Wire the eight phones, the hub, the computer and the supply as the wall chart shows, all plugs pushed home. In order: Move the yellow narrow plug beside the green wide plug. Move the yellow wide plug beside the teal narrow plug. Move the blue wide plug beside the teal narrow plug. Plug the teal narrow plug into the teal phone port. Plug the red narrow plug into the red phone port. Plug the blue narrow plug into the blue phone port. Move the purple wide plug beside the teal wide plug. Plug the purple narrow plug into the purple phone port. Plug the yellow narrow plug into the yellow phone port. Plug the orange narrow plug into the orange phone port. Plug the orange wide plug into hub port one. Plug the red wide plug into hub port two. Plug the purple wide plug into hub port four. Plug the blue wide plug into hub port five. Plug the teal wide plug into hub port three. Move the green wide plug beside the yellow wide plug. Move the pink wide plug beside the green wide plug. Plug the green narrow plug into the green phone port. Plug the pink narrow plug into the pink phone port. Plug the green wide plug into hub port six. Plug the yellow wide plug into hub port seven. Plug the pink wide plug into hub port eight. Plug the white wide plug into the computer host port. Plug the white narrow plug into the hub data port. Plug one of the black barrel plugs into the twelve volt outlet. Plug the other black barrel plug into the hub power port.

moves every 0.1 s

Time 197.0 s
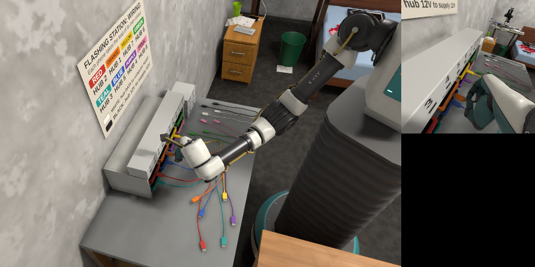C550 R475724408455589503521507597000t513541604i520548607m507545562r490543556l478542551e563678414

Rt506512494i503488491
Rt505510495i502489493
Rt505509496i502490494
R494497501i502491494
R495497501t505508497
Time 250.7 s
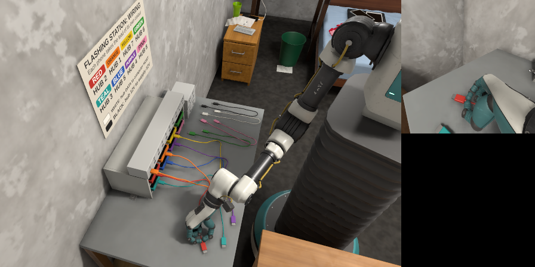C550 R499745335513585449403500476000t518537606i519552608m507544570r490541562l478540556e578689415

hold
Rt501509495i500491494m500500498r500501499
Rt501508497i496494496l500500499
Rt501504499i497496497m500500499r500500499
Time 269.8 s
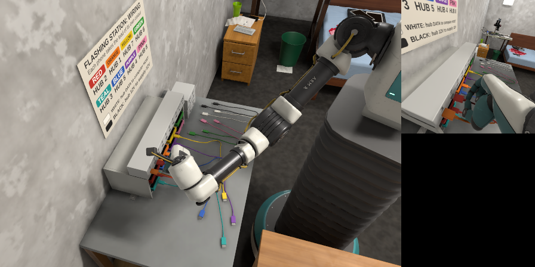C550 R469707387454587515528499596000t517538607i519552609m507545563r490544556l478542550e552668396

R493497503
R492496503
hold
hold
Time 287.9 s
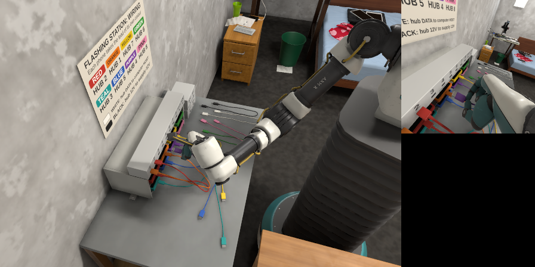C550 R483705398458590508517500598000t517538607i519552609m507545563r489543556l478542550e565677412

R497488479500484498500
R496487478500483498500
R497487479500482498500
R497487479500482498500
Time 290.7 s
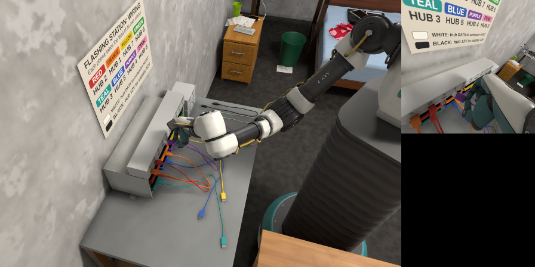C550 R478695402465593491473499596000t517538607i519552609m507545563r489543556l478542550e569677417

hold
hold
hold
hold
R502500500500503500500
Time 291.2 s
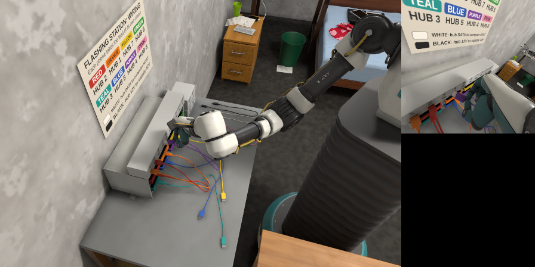C550 R478695402465593491473499596000t517538607i519552609m507545563r489543556l478542550e569677417

R503503500500506499500
R503506500501510498500
R503509500501514498500
R503510500501516498500
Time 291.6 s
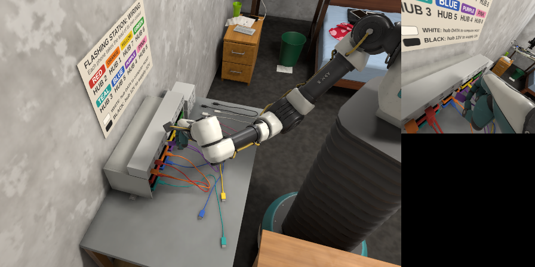C550 R478698402466594497487499599000t517538607i519552609m507545563r489543556l478542550e568675413

R504511501500516498500
R504511501500516497500
R504511501500516497500
R503509501500515498500
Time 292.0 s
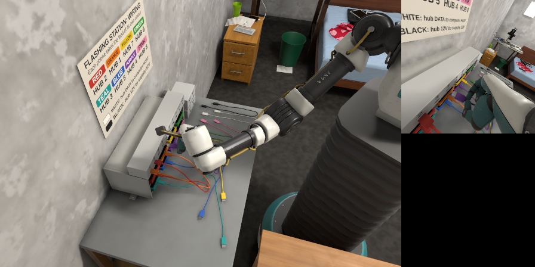C550 R479704403470595505511498599000t517538607i519552609m507545563r489543556l478542550e564670407

R503507501500512498500
R503505500500509499500
R503503500500506499500
hold
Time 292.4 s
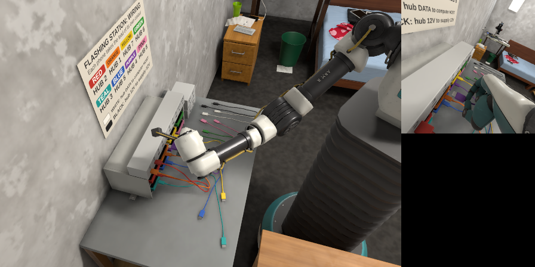C550 R480707403472596509524498597000t517538607i519552609m507545563r489543556l478542550e561666404

hold
hold
hold
hold
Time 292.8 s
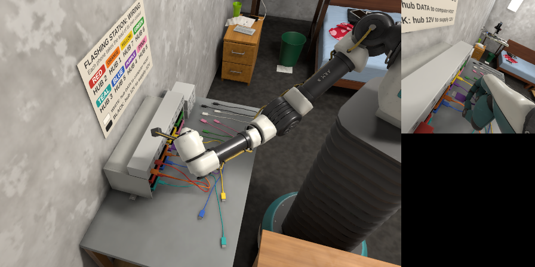C550 R480707403473596509525498597000t517538607i519552609m507545563r489543556l478542550e561665404

hold
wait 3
R496498501498501500500
R491498503497501500500
R489498504497501500500
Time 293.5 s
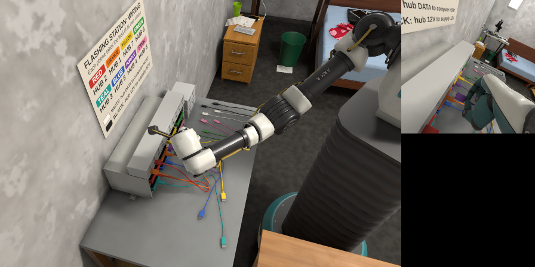C550 R477707404473596507526501597000t517538607i519552609m507545563r489543556l478542550e559663403

R491499503
R494497501
R496497501
R497497501
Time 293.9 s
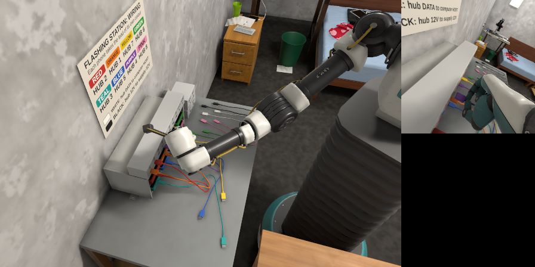C550 R474707404474596506526501596000t517538607i519552609m507545563r489543556l478542550e557660402

R497498502
Rt502512493i503488491
Rt502514492i503486490
Rt503516490i504484488
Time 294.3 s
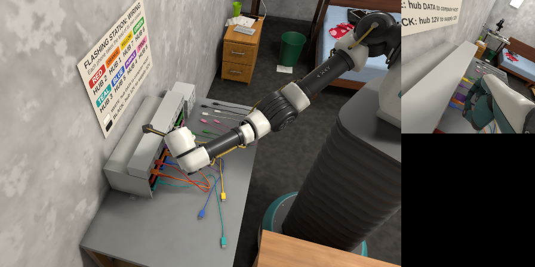C550 R474707404474596506526501596000t517538607i519552609m507545563r489543556l478542550e556658402

Rt503518488i504483486
Rt504520487i505481485
R498496501t504521486i505480484
R497496502
R495496502
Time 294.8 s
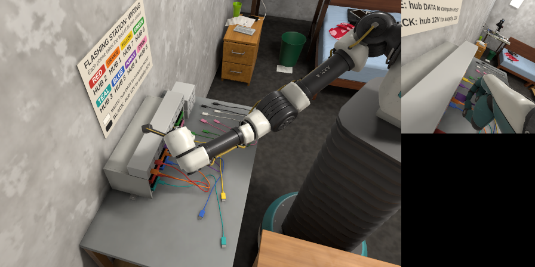C550 R474707404474596506526501596000t517538607i519552609m507545563r489543556l478542550e556658402

R494497503
R493496503
hold
hold
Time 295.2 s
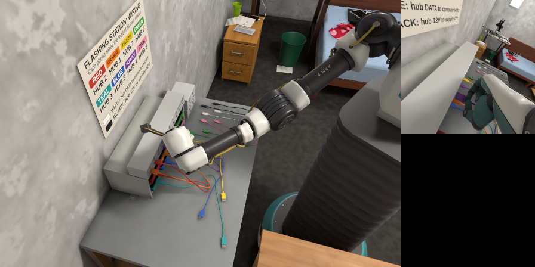C550 R472707405474596506526501596000t516539607i519552610m507545563r489543556l478542550e555656401

hold
hold
hold
hold
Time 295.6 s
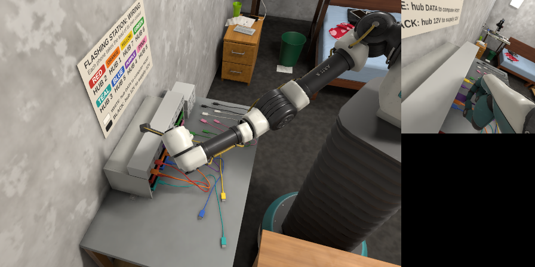C550 R472707405474596506526501596000t516539607i519552610m507545563r489543556l478542550e554656401

R497497502
R496497502
hold
R495496502
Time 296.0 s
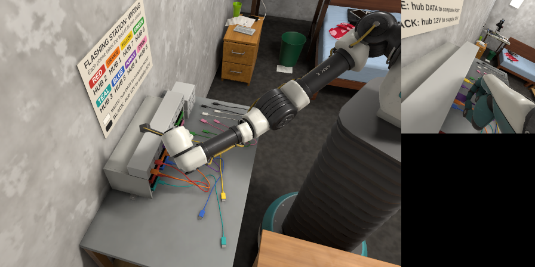C550 R472707405474596506527501596000t516539607i519552610m507545563r489543556l478542550e554655401

hold
hold
hold
R497496502t504518488i504482486m500500501r500500501l500499501
R499496501t503507494i502494493m500500502r500500503
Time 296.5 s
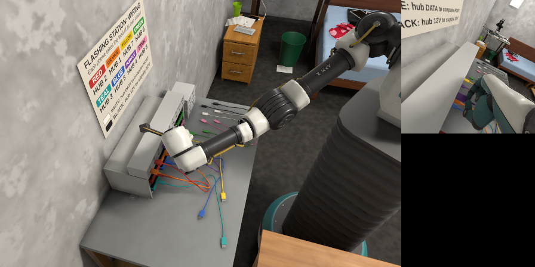C550 R472707405474596506527501596000t516539607i519552610m507545563r489543556l478542551e554655401

R500497501t502496499i499507497m499500506r501498507l501497505
R502497501t501490502i498512499m499500508r501498508l501498508
R504496500t501488503i498513500
R506496499t501490503r500499503
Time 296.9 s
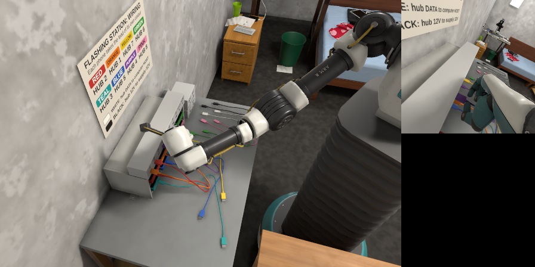C550 R472707405473596506526502596006t517532607i518561608m506545570r490541564l478539557e555657402

R508493498t501496499i500502500m500500502
R510490498t500501498r500500501
R516484496500499500500
R522481493500497501500i500499500m500499501
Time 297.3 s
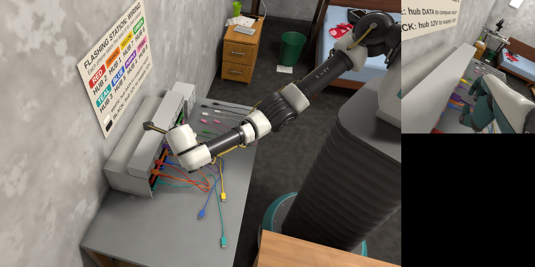C550 R476703404473596506526502597013t518528606i518566608m506545573r490540566l478539559e558662404

R524484486500491503500t500501500
R523491480500485504500m500499501
R522496477500482505500
R523498478500481506500
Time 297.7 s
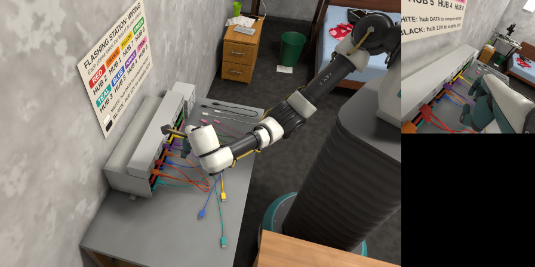C550 R485699396468595500507503600011t518528606i518565608m506543574r490540566l478539559e568673406

R527499481499480507500
R531500484499480507500
R534499488500481507500
R536499492500483507500
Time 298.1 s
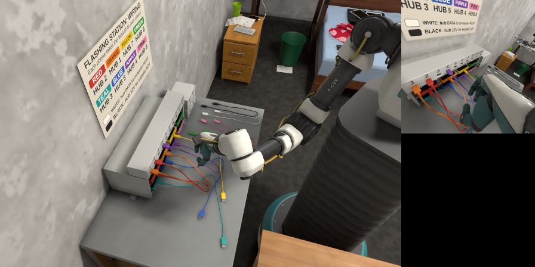C550 R497699389460591489478503598011t518529606i518565608m506543574r490540566l478539559e585684409

R537500495499483506500
R535503496499483505500
R523509490499482502500
R511515483498481498500
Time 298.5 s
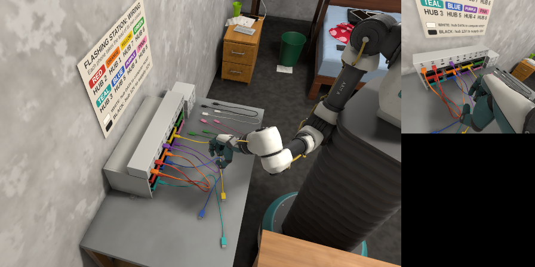C550 R510701385459588477454502589011t518529606i518565608m506543574r490540566l478539559e603691414

R504519478497480496500
R503520476497480496500
R504520475497480496500
R505519475496479496500
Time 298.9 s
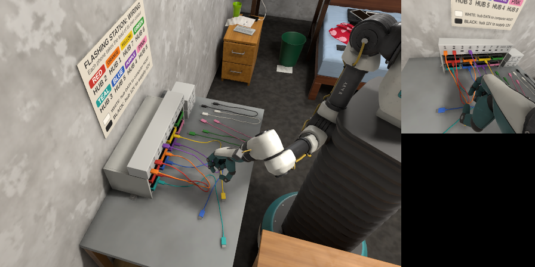C550 R511709377471589465433507574011t518529606i518565608m506543574r490540566l478539559e606692416

R507518475495480497500
R507518476495481498500
R503520478498483500500
R497523483502486502500
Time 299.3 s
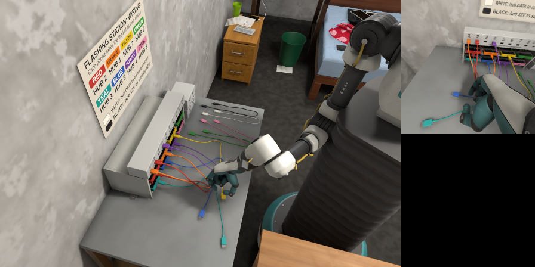C550 R514719365487587453414514549011t518529606i518565608m506543574r490540566l478539559e608693418

R490527490506491504500
R485528496509495506500
R486522499509498506500
R491515499507498505500
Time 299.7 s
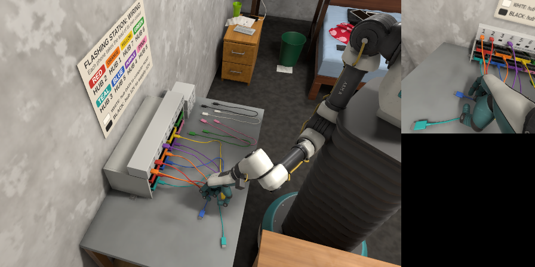C550 R509730363486591462409503542011t518529606i518565608m506543574r490540566l478539559e605692416

R496507499504499503500
hold
hold
hold
hold
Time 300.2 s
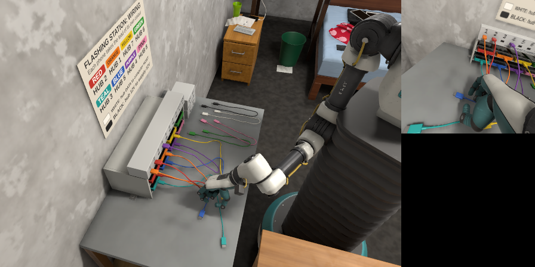C550 R507732363484592465409499541011t518529606i518565608m506543574r490540566l478539559e605692415

hold
hold
hold
R500499500
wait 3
R498504500498499501500
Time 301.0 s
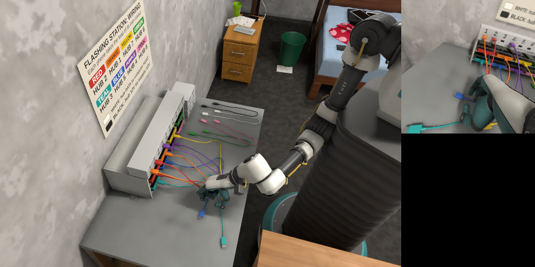C550 R507733363484592465409499541011t518529606i518565608m506543574r490540566l478539559e604692415

R494510501496499501500
R491516503495498502500
R489517503494498502500
R491517502495499502500
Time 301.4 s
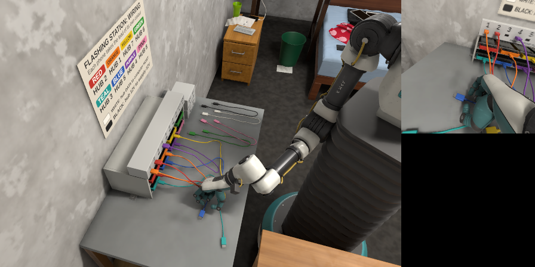C550 R503739363483589459408500539011t518529606i518565608m506543574r490540566l478539559e602692418

R493515501496499502500
R497512501
R499508500
hold
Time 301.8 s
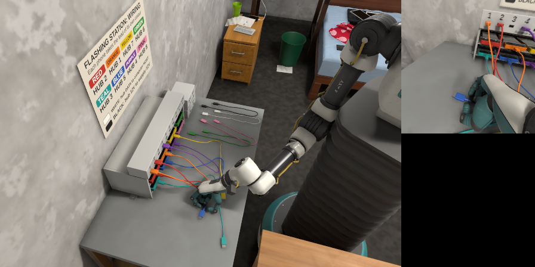C550 R501745364482588455407500538011t518529606i518565608m506543574r490540566l478539559e600691419

R501500500l501500501
hold
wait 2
R502500501t499505500i500495500
R503501502
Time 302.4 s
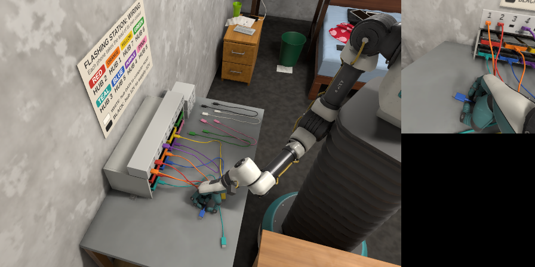C550 R501745364482587455407500538007t518531606i518563608m506543574r491540566l479539560e600691419

Rt500504500i501495500
Ri501495500
hold
Rt499502500i500495500
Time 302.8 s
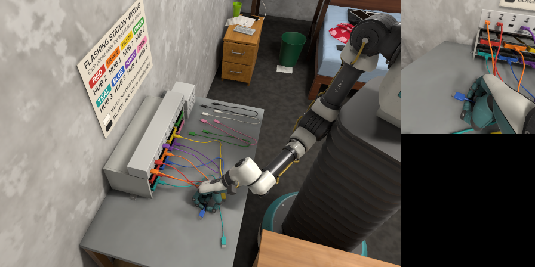C550 R501745364482587455407500538002t518534606i519557608m506543574r491540566l479539560e600691420

Rt499503500i500495500
hold
Rt499503500i500496500
Rt500503501i501496500
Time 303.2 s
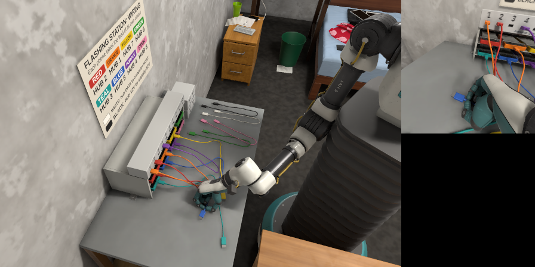C550 R501745364482587455407500538000t518536606i519553608m506543574r491540566l479539560e600691420

Ri501496500
Rt500502498i501497498l500500499
Rt500504498i501495497m500500499r500500499l500500498
Rt500505497i501494496m500500498r500500497l500500498
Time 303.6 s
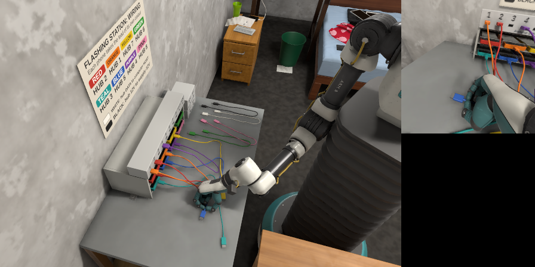C550 R501745364482587455407500538000t518537606i520552608m506543574r491540566l479539559e600691420

Rt500506498m500500497l500500498
Rt500507497i500493496m500500497r499500497l500501498
hold
Rt500508496i501492495m500500498r500501498l500500499
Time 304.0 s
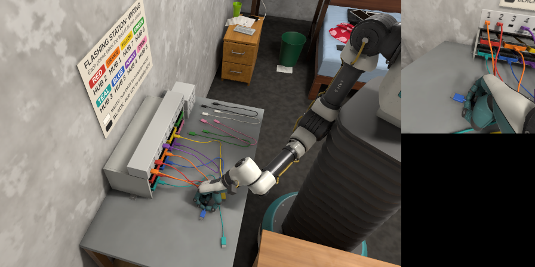C550 R501745364481587455407500538000t518537606i519552608m506543570r490540562l479540556e600691420

hold
hold
Rt501510495i499490493m500500499l500500499
hold
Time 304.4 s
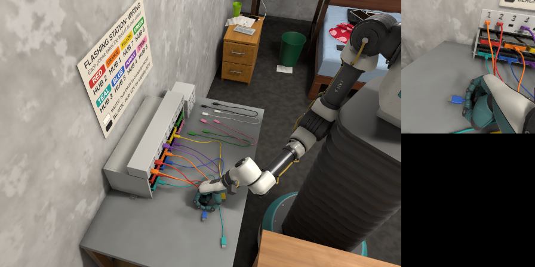C550 R501745364482587455407500538000t518539605i522550608m506543569r490541561l478540556e600691420

Rt501509496i500491494r500500499
Ri502491494m500501499l501501499
hold
R501499500500500500500t502510495i502490493
Ri503489493r499500499
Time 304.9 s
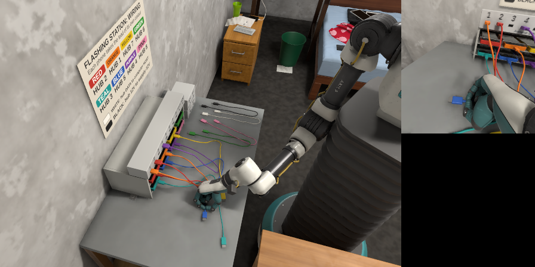C550 R501745364481587455407500538000t516539605i519551608m506544567r490541560l479541554e600691420

Rt503511494i503488492m500500499l500500499
Rt503512494i503488491
R501498500t503513493i503487490r500501499
hold
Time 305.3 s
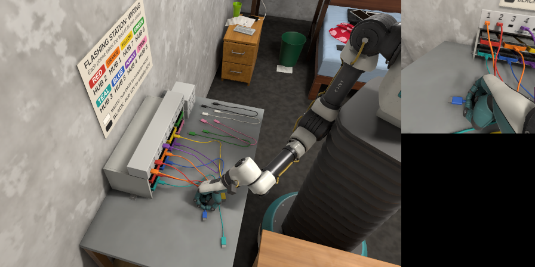C550 R501744364482587455407500538000t516539605i519550608m506544566r490541559l478541554e600691420

Rm500500499
Rt503512494i503488491
R501499499t502509495i502490493
Rt502507496i501493494m500500501r500500501
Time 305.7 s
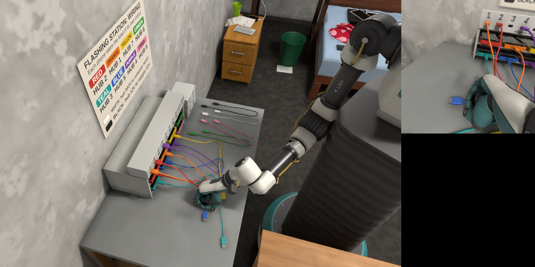C550 R501744364482587455407500538000t516539606i519550608m506544565r490542559l478541553e600691420

Rt502499500i500502497m500500502r500500502l501499502
Rt501492501i498511499m500500506r500498506l500499504
Rt500490502i496514500m500500506l500499503
Rt499489502m500500506r500499505
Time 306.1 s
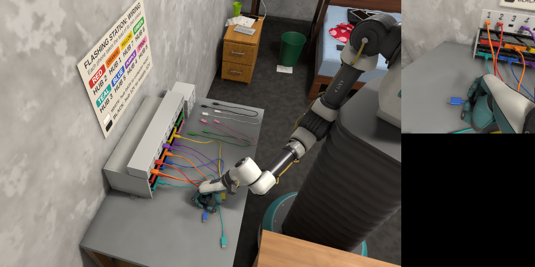C550 R501745364482587455407500538007t518532606i518562607m506544572r490540564l478539557e600691420

Rt500495500r500500502l500500502
Rt499497500
Rt500499500
Rt500501500l501500501
Rt500501500
R501498500
R501496500
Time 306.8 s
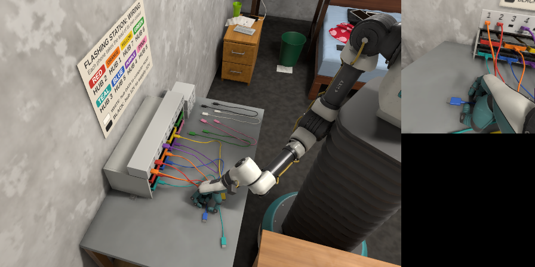C550 R501744364482587455407500538011t518529606i518565608m506544574r490540566l479539559e600691420

R501496501
hold
R501498500
hold
hold
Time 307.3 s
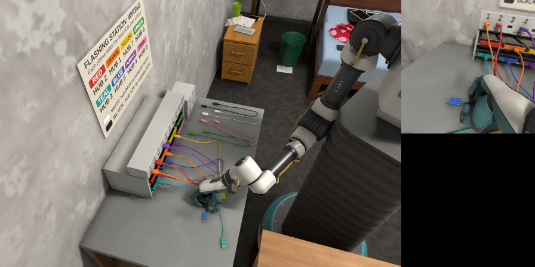C550 R501744364482587455407500538011t518529606i518565608m506544574r490540566l479539559e601692420

R501498499500499500500
R501497498501497500500
R501496497501494500500
R502496496502491499500
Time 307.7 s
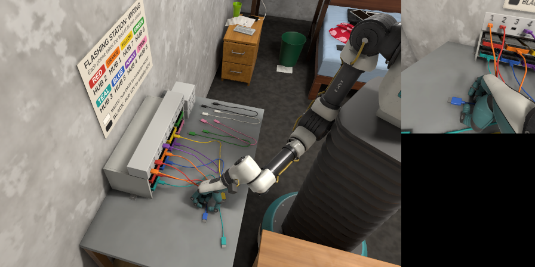C550 R502743363485588455405500532011t518529606i518565608m506544574r490540566l479539559e600692420

R502496496502489499500
R502496495502489499500
R502498495502490500500
R502503497502493500500
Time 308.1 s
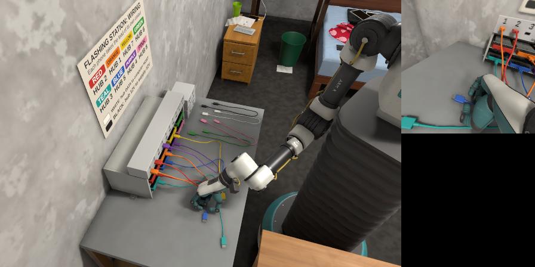C550 R503743361492589456402500517011t518529606i518565608m506544574r490540566l479539559e599691421

R502507498501496500500
R501505499
R501501499500499500500
hold
